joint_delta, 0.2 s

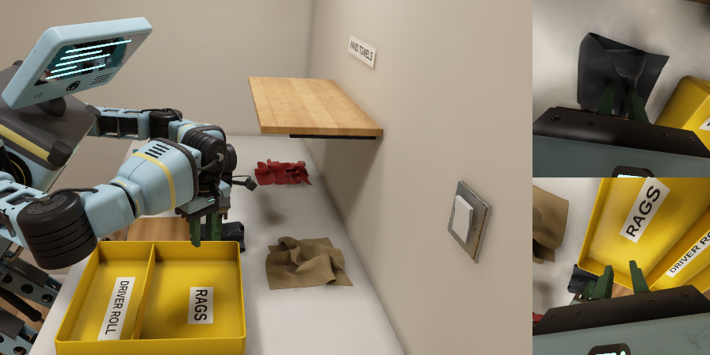R joints 139 53 -90 101 105 -95 -81, 522 -270 118, 0 10 -100, -76 -65 -6, 29. L joints 126 -9 -88 58 90 -93 67, 556 -96 26, 0 3 -100, 0 -100 -3, 23. Torso joints 278. Base. Camera 536 -1184 661, 11 91 -40, 99 -10 5

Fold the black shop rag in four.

R500499500498500500499500 L496500498499498501499499 B500500500
